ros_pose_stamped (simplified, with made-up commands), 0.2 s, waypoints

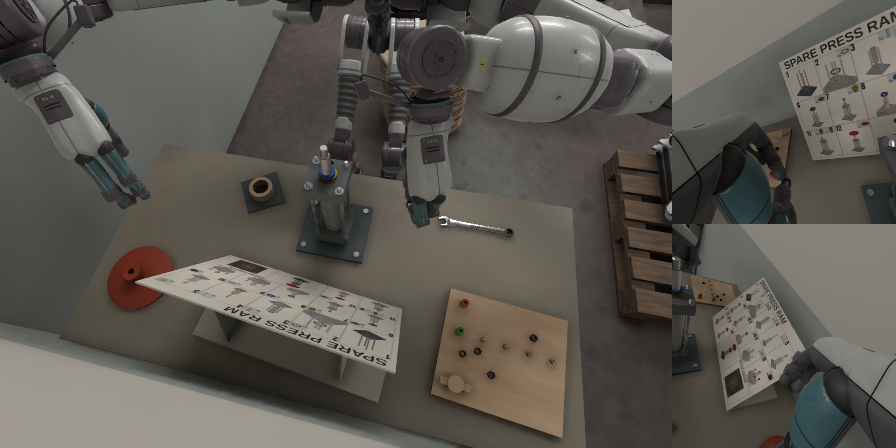R 719 -353 304, 0 0 -100, 80 60 0, 87, tips 21 4 153, 34 111 155, 10 111 155. L 667 143 208, 0 -1 -100, -95 -32 0, 0, tips 24 -43 134, 27 -72 135, 9 -54 85. Base. Camera 999 88 789, -42 -13 -90, -16 98 -6
right_pose: {position: {x: 0.7188, y: -0.3533, z: 0.3040}, orientation: {x: 0.445, y: 0.896, z: -0.002, w: 0.001}}
right_gripper: {position: 0.0869}
right_thumb: {thumb_x: 0.0215, thumb_y: 0.0042, thumb_z: 0.1533}
right_index: {index_x: 0.0339, index_y: 0.1114, index_z: 0.1546}
right_middle: {middle_x: 0.0096, middle_y: 0.1115, middle_z: 0.1546}
left_pose: {position: {x: 0.6674, y: 0.1430, z: 0.2077}, orientation: {x: 0.813, y: -0.582, z: 0.002, w: 0.003}}
left_gripper: {position: 0.0000}
left_thumb: {thumb_x: 0.0244, thumb_y: -0.0433, thumb_z: 0.1337}
left_index: {index_x: 0.0274, index_y: -0.0716, index_z: 0.1351}
left_middle: {middle_x: 0.0090, middle_y: -0.0542, middle_z: 0.0853}
base: {forward: 0.0000, left: 0.0000, turn_left: 0.000}

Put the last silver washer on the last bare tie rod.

right_pose: {position: {x: 0.7181, y: -0.3533, z: 0.3042}, orientation: {x: 0.445, y: 0.896, z: -0.001, w: 0.002}}
right_gripper: {position: 0.0867}
right_thumb: {thumb_x: 0.0215, thumb_y: 0.0045, thumb_z: 0.1533}
right_index: {index_x: 0.0339, index_y: 0.1118, index_z: 0.1545}
right_middle: {middle_x: 0.0095, middle_y: 0.1120, middle_z: 0.1546}
left_pose: {position: {x: 0.6489, y: 0.0978, z: 0.2337}, orientation: {x: 0.797, y: -0.603, z: 0.002, w: 0.003}}
left_thumb: {thumb_x: 0.0239, thumb_y: -0.0461, thumb_z: 0.1329}
left_index: {index_x: 0.0278, index_y: -0.0690, index_z: 0.1338}
left_middle: {middle_x: 0.0089, middle_y: -0.0542, middle_z: 0.0852}
